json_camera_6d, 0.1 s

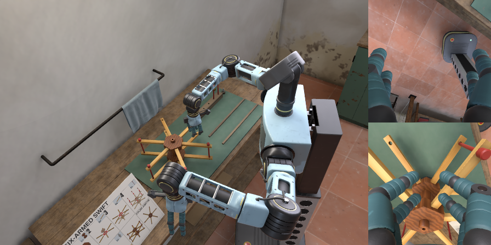R 57 47 1568, 8 68 73, 35 66 -66, 26, tips 19 -21 131, 19 21 131, -19 21 131, -19 -21 131. L -10 304 985, 11 67 73, 17 -74 65, 112, tips 19 66 131, 19 -66 131, -19 -66 131, -19 66 131. Base. Camera 1404, -11 -68 -73
{"right": {"position": [0.057, 0.047, 1.568], "rotation": [0.932, -0.312, 0.185, 0.353, 0.664, -0.659], "gripper": 0.026, "thumb": [0.019, -0.021, 0.131], "index": [0.019, 0.021, 0.131], "middle": [-0.019, 0.021, 0.131], "ring": [-0.019, -0.021, 0.131]}, "left": {"position": [-0.010, 0.304, 0.985], "rotation": [-0.979, -0.050, 0.199, 0.171, -0.736, 0.655], "gripper": 0.112, "thumb": [0.019, 0.066, 0.131], "index": [0.019, -0.066, 0.131], "middle": [-0.019, -0.066, 0.131], "ring": [-0.019, 0.066, 0.131]}, "base": [0.000, 0.000, 0.000]}

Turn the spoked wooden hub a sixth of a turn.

{"right": {"position": [0.039, 0.033, 1.588], "rotation": [0.833, -0.453, 0.318, 0.546, 0.578, -0.606], "gripper": 0.026, "thumb": [0.019, -0.021, 0.131], "index": [0.019, 0.021, 0.131], "middle": [-0.019, 0.020, 0.131], "ring": [-0.019, -0.021, 0.131]}, "left": {"position": [-0.011, 0.304, 0.985], "rotation": [-0.979, -0.051, 0.199, 0.171, -0.736, 0.655], "gripper": 0.112, "thumb": [0.019, 0.066, 0.131], "index": [0.019, -0.066, 0.131], "middle": [-0.019, -0.066, 0.131], "ring": [-0.019, 0.066, 0.131]}, "base": [0.000, 0.000, 0.000]}
